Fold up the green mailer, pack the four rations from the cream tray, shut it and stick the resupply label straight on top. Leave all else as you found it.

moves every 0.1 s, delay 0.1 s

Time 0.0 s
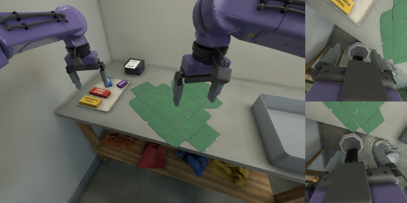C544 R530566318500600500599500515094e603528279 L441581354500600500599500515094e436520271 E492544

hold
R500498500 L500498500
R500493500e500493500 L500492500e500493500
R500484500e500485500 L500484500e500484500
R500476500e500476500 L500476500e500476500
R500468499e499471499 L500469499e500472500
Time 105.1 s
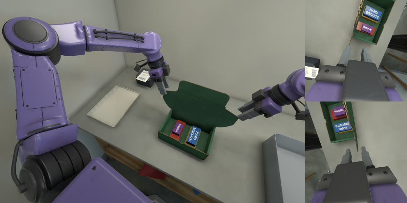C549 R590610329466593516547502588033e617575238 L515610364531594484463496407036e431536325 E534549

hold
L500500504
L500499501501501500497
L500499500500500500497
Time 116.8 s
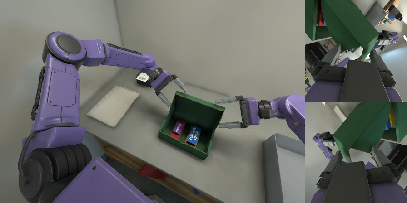C549 R567611331411543517523573436092e617586238 L529610350564543436566427517092e441548334 E534549

R497514495494500503500e498510499 L498514495494500503500
R491513484508500496500 L492512484508500495500
R487513476519500490500 L487512476519500489500
R486515474524500487500 L486514473524500487500
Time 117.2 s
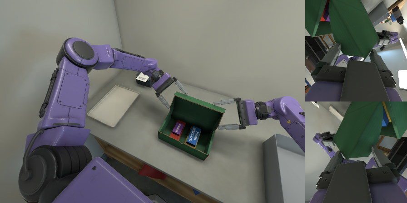C549 R567615330409539512519567428092e614588239 L529615349562539431570433525092e444551335 E534549

R487517476526500486500 L487516475526500486500
R488519477526500486500 L488519477526500486500
R488521478525500486500e512512460 L489521478525500486500
R489522479525500486500e509513461 L489522479525500486500
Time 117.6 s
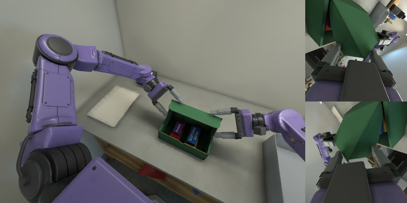C549 R563620322415547524529580448093e621590226 L525620342568546443559420505092e432548331 E534549

R490524481525500487500e506514464 L490524481525500486500
R492524484524499487500e504513467 L491523484524500487500
R496518488518499491500 L492517490518500491500
R501509492 L494510496
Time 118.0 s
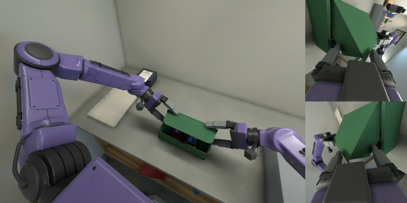C549 R560627316422550538542586472092e624594214 L522627336575550457547413482092e420551328 E534549

R509498495504500498500 L496504500
R516489499500500498500
R524480511496500494500
R528475525492500488460
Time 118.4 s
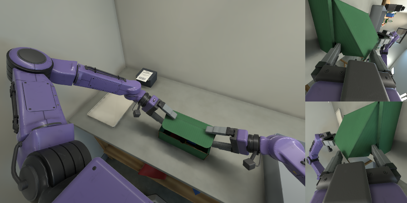C549 R561629314424550542546586480092e625595210 L520629335577550462543414474092e416553326 E534549

R524477541488500481460e495466551
R514484552484501475460e485463568
R493497555483501473460e473464579
R474510552484501473460e462467581
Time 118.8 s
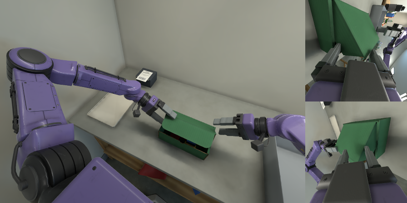C549 R569622324434566535560575471051e623586223 L520630335577550461543414474092e415554326 E534549

R461524544486501475480e455476574
R459531536489501479500e454486561
R468533524492501485500
R480529514495501491500
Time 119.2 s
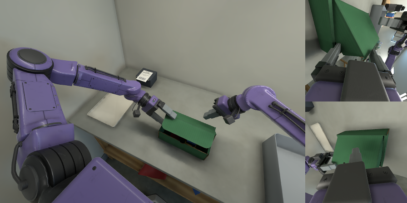C549 R559627339455586523577550461000e611577247 L520630334577550461543414474092e416554326 E534549

R490524506498501495500
R496518502
R499514501
R500511500 L499500501
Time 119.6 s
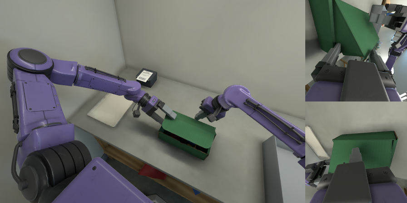C549 R554635342463591519580542458000e604578253 L520630334577550461543414474092e416554326 E534549

L492496503
R500505500 L484490505
L473482504501500502500
L468476500501500504460
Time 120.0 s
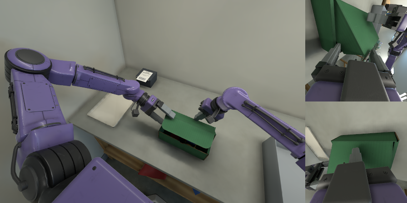C549 R554637343463591520580542458000e604579253 L518629335577550462543414474092e414554325 E534549

L471475491502501507460
L478477483503501509460
L484480477504501511460e518436472
L490481473504500512460e548413468
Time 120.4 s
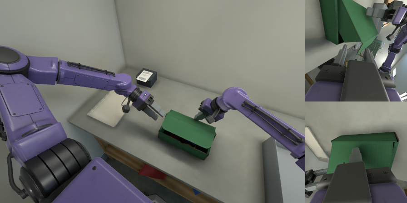C549 R554638343463591520580542458000e604579254 L509622333574555462548417472052e408547317 E534549

L497483468504500513478e579400460
L510488465504499512500e588415459
R500503499 L528497463504499509500e575446473
L544506464503499506500e554477493
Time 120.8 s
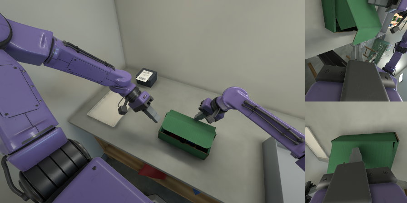C549 R554637343463591520580542458000e604579254 L507615324566566465558425468000e426518306 E534549

L554514465e536500515
L554516469e528511525
L546514476e522514526
L533510484
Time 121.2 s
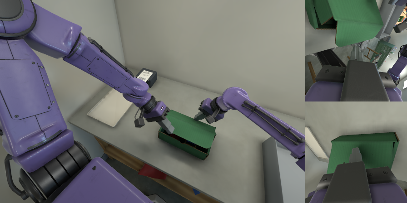C549 R554637343463591520580542458000e604579253 L522619312562571467563430467000e442514307 E534549

hold
L509502497
hold
hold
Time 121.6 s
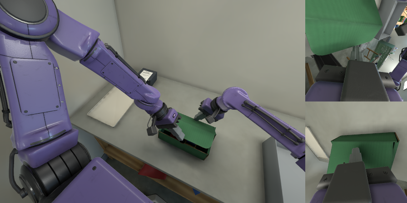C549 R554637343463591520580542458000e604579253 L530621308562571467563430467000e446516311 E534549

hold
L500500500
hold
L501501501
L503503504
L505507506
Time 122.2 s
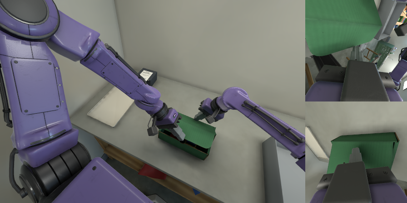C549 R554637343463591520580542458000e604579253 L531621308563571467562429467000e446517312 E534549

L505512507502500499500
L504519507504500498500
L503528506506500497500
L503531505508500496500
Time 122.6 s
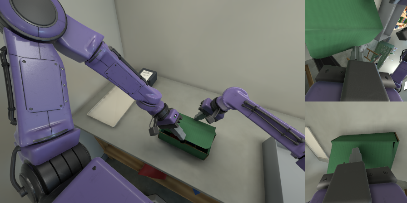C549 R554637343463591520580542458000e604579253 L532625310563571468562429466000e447520315 E534549

L504527507508500496500
L505519510509500496500
L506513512509500496500
L507510513508500496500
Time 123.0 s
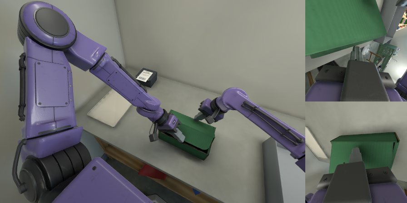C549 R554638342463591520580542458000e604579253 L533633312566570474558430460000e443530324 E534549

L507508513508500495500
L506506512507500496500
hold
hold
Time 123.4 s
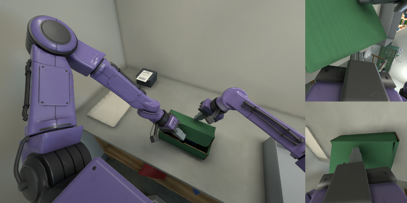C549 R554638342463591520580542458000e604579253 L535636316570569480555431453000e439537328 E534549

hold
hold
R500504499 L501501501500499500500
R500508499 L500502501
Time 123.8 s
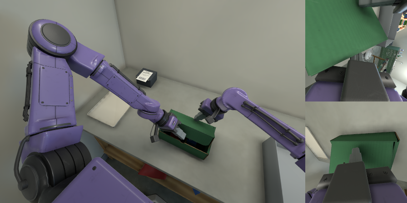C549 R554638342463591520580542458000e604579254 L535636317570569481554431452000e438538329 E534549

R499510498 L500505500
R499511498 L499509499
R499512498 L498511498
R499513497 L498511497
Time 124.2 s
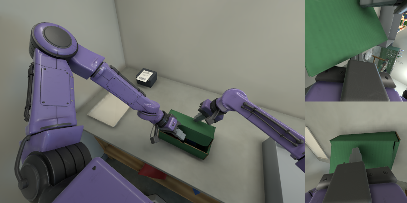C549 R554639342463590520580543458000e604579254 L535638317570569482555431452000e438540330 E534549

R499513498 L497509495
R499514498 L497507494
R499514498 L496505492
R499515498 L495502491
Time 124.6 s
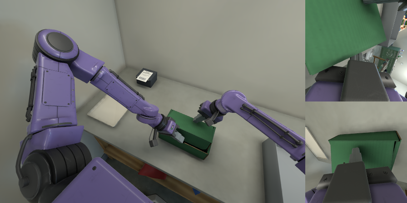C549 R554640342462590520580543458000e605580253 L534641315570569482555431452000e436545332 E534549

R499515498e499510500 L490497492
R500513499e500508499 L482491493500501501500
R500511500e499507500 L472485502505504504500
R501510500 L463481514512508508540
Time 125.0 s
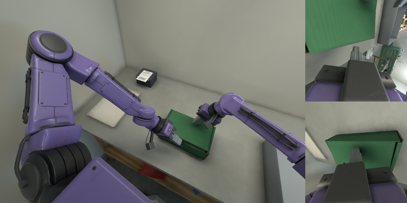C549 R553644340462591519580542458000e605582253 L530640312570569482555432452000e432545330 E534549

R501510501 L457480536525513512540
R501511501 L453480556536517516526
R501511501 L452480572545520519500
R501508501 L452480580549522520500
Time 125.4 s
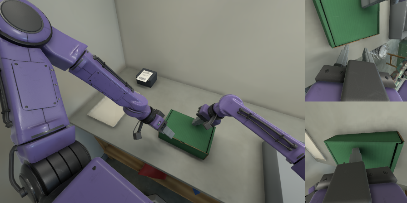C549 R553645341462590520580543458000e605583253 L517634323559581493553455428044e435525318 E534549

R501501500 L454482584549523520500
R502491500 L456485586547522520500
R508478496499500499500 L459491589544520519500
R517465490498500498500e513481489 L462496589541519518500
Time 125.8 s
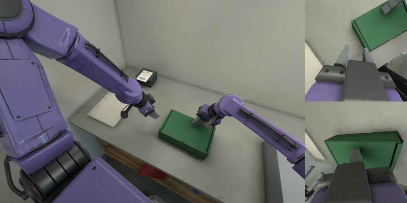C549 R553644340463591520580542458000e605582252 L502628348543587525536509407044e441512304 E534549

R533460479498500496500e522478479 L464500589538518517500e493518525
R545463470497500495500e527479471 L465503590536517516500e487526533
R549471469497500495500e527481468 L466505591535516515500
R544480472497500495500e521484473 L466506591535515515500
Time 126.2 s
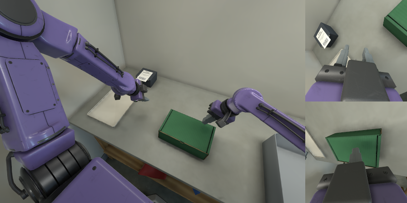C549 R564632334467592518582538457000e610576247 L490628376536578552512551415044e440516309 E534549

R529488482e513491482 L467506590535515515500
R515494490 L467506587534515515500
L471504575530513513500
L476504559524511510500
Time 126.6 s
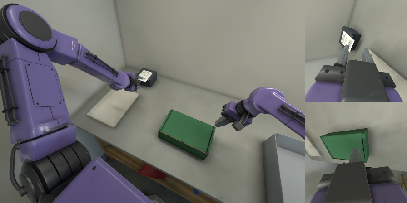C549 R573628328470594517583535456000e616572240 L480630404535561571489578439044e432529320 E534549

L485502537516507506500
hold
hold
L499499502
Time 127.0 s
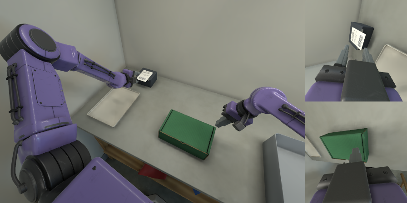C549 R573628328470594516583534456000e616572239 L475631416537551578479586454044e427539325 E534549

hold
hold
L501505503
L502511506
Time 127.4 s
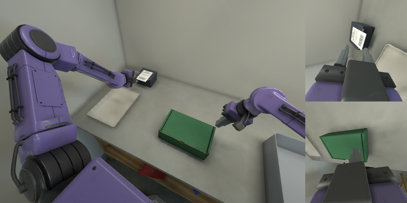C549 R573628328470594516583534456000e616572240 L475631416537550578479587455044e426540325 E534549

L505521511
L507528516
L509530520
L510527521
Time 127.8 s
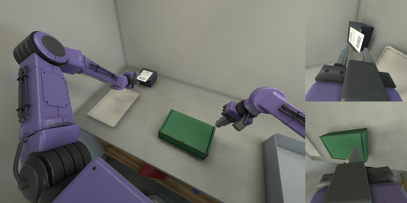C549 R573628328470594516583534456000e616572240 L476637420537550578479587455044e428545329 E534549

L510518521
L511510520
L509503517
L507501513
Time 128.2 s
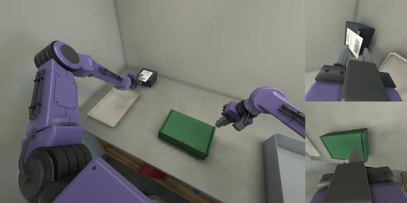C549 R573628328470594516583534456000e616572240 L480643427537550578479587455044e433553333 E534549

L504500508
L502500504500500500460
L501500501500500500460
L500499500500500500464
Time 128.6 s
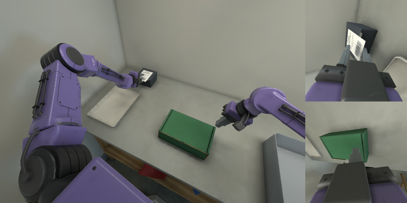C549 R573628328470594516583534456000e616572240 L481643430537550578479587455021e435555335 E534549

hold
L499499499
L498493496
L496486493e492487494
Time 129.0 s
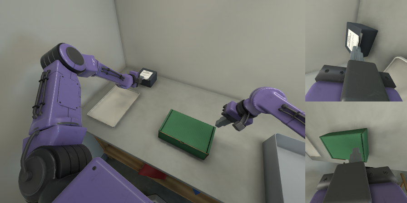C549 R573628328470594516583534456000e616572239 L481643430537550578479587455000e435555335 E534549

L493474485e487475488
L490462477e483464481
L491456465e484453474
L496456454e489448469
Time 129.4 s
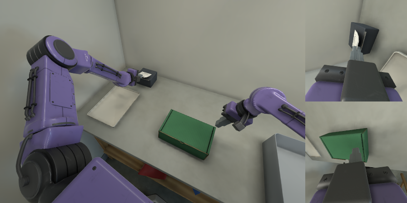C549 R573628328470594516583534456000e616572240 L479635425537550578479587455000e432548332 E534549

L509465443e502448470
L523475436500501500500
L537487431
L546494429500502501500e542465483
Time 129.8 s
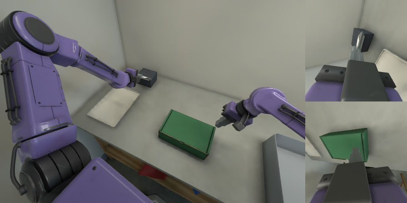C549 R573628328470594516583534456000e616572240 L483624407538550578479587455000e431532323 E534549

L551499427e549471486
L553500426500502501500e551476486
L554501426500502500500e553481485
L553501426e555485484
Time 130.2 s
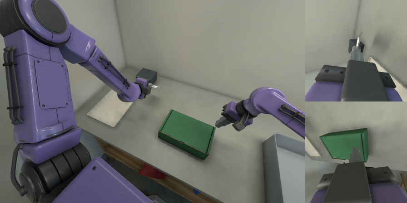C549 R573628328470594516583534456000e616572240 L499623385539550577478587455000e445522317 E534549

L552502428501502500500e556490483
L550503430502502499500e557494483
L547504434504502498500e559501484
L544506437505501497500e561507485
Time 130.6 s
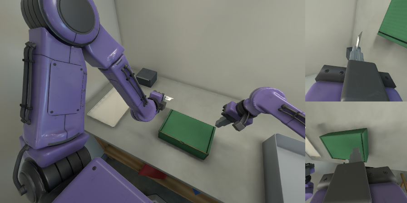C549 R573628328470594516583534456000e616572240 L516623362540548578477587457000e463518312 E534549

L541507441507501496500e563513483
L540508443508500495500e564518480
L539508444509500495500e563522475
L538508445509500495500e556525478
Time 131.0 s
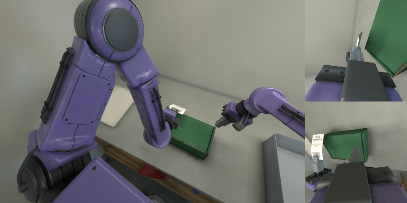C549 R573628328470594516583534456000e616572240 L529625343543541581481591464000e483521307 E534549

L532507452507501496500e543526486
L525506462506501497500e530523494
L515504477e517516499
hold
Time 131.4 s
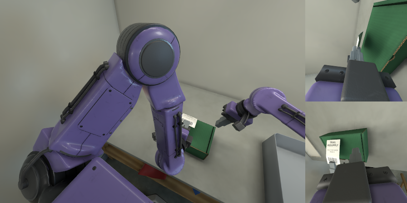C549 R573628328470594516583534456000e616572240 L540627329544532584484595472000e498529302 E534549

R500500500 L503501496500500499500
hold
hold
hold
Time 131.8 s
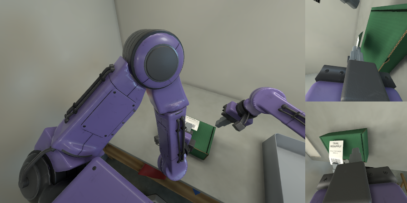C549 R573628328470594516583534456000e616572240 L541628327545531584485595473000e500531302 E534549

R491502505499500499500 L499503500
R479504511498500498500 L499507500e503508505
R461506520498500496500 L499514498501500500500e508518509
R448509528497500495500 L499520497e510526513
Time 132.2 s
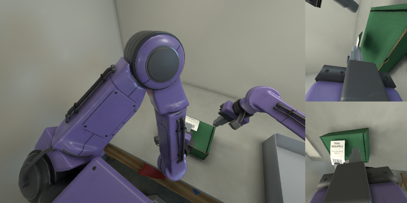C549 R569629330471594515584533456000e614572242 L541629327545531584485595473000e501532303 E534549

R443513531497500494500 L497523495502499499500e514530511
R446517529497500494500 L496522494502499498500e514531509
R458523522 L496520494503500498500e514529505
R471528514499500497500 L497518495503500499500e512525503
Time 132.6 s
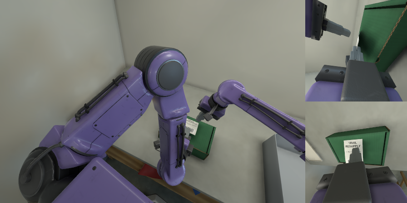C549 R553633339477597512586526455000e602571255 L540636325544529585487596474000e505540306 E534549

R484528508 L499514496502500499500e509520502
R493525503 L499510498e504515504
R498519501 L500506499501500499500e502510504
R499515500 Le501505502
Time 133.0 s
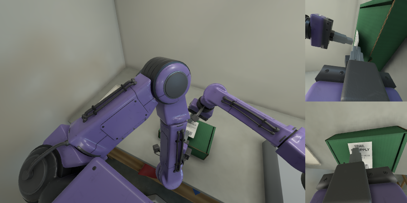C549 R547642342479597511586524455000e594575261 L540640324545526586488596477000e508547307 E534549

R500511500
R500508500
R500505500
L500500499500500500516
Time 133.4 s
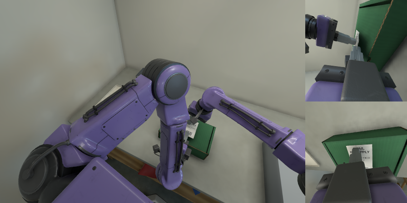C549 R547645342479597511586524455000e594577261 L540641324545526586488597477000e508549308 E534549

L499499499
L499499498e497501505
L496498494e497502506
L493499489e499503504
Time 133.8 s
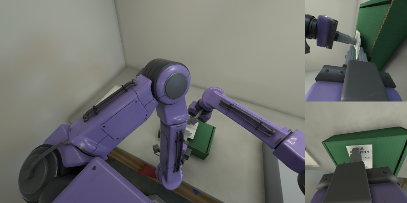C549 R547645342479597511586524455000e594577261 L540640324545525586488597477016e508549308 E534549

L491498484e503502498
L491498483
L492497484
L493497489500501500500
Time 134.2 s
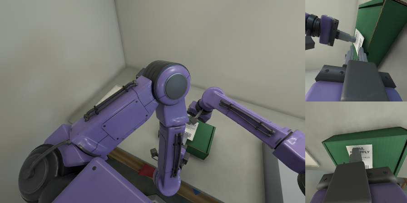C549 R547645342479597511586524455000e594577261 L537640319545526586488597477016e508550308 E534549

R500499500 L494498496501509500500e499498501
R499495498 L493498502502519498500e494497508
R492493485 L490498508503532497500e488498515
R484494471 L484497511504542496500e485498518
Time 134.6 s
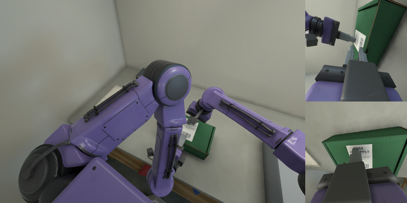C549 R546644341479597511586524455000e594577261 L535639318555524580487597480016e508549307 E534549

R484499471 L474495517504545496500e478496525
R489505480 L463494522502544498500e467494532
R496509492 L452492531500538500500e462491532
R499509498 L442491539499533502500
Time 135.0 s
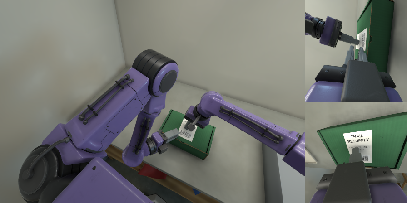C549 R542644334479597512586524455000e598575258 L527637324586518547484598491016e502548315 E534549

R500506500 L435489545499529503500
L433488546499527504524
R500500500 L439490541499523505500e462495521
R499495498 L451492533499518504500e469498516
